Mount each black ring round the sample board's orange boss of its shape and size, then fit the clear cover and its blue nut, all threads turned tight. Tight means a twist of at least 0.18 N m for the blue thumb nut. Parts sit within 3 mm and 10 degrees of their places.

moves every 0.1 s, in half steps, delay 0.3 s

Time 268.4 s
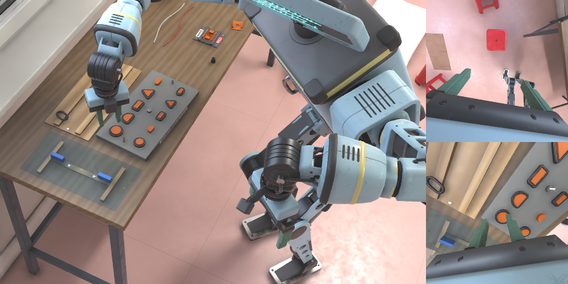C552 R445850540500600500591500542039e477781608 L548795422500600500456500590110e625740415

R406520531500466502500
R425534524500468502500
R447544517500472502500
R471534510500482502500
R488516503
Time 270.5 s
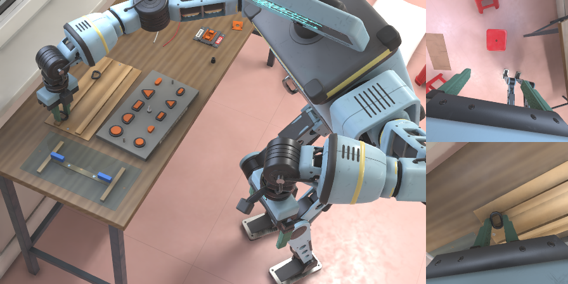C552 R413863550500600500564500577025e478793590 L548795422500600500456500590110e625740415

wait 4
R504474504500508500500
R512450507500518500500
R527444516500528500500
R545454523500532500500e496454578
R556462531500534498500
R564470534500534498500
R566480536500534498500
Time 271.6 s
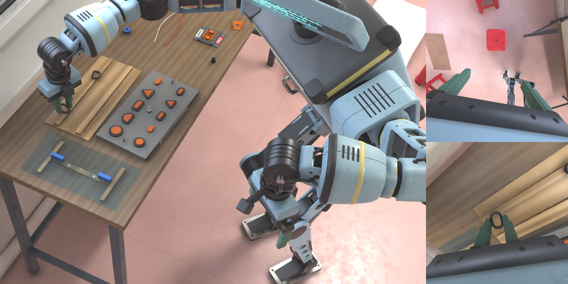C552 R416855552499600500573500568025e476787599 L548795422500600501456500590110e625740415

R566486536500536498500
R566492536500536498500
R568496536502534498500
R568498536502534498500
R568498536500534500500
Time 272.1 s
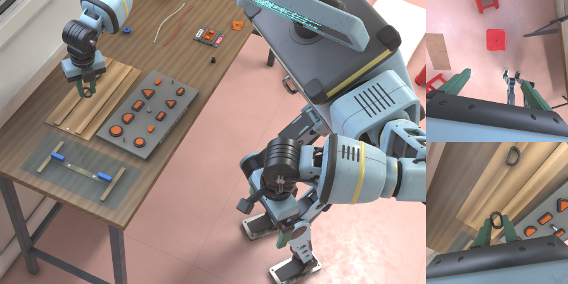C552 R433847561499600500591501541025e479779622 L548795422500600501456500590110e625740415

R568500536500534500500e527494557
R568500536500536498500
R568500536500536498500
R568504538500534498500
R568508538500534498500
